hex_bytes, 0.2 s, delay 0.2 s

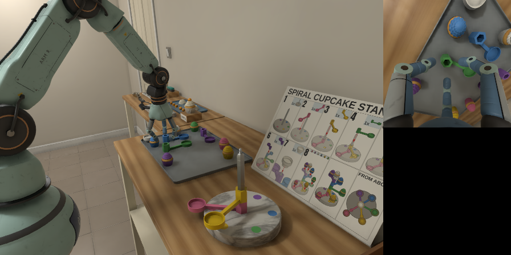R -141 390 1031, -1 98 17, 86 -8 50, 52, tips 0 -33 146, 29 17 147, -30 17 147. Base. Camera 1344, -3 33 94, 100 8 0

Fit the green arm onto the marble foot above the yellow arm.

7E77F78B9800800800BD18008237FF7E17F18008297E8800800800800
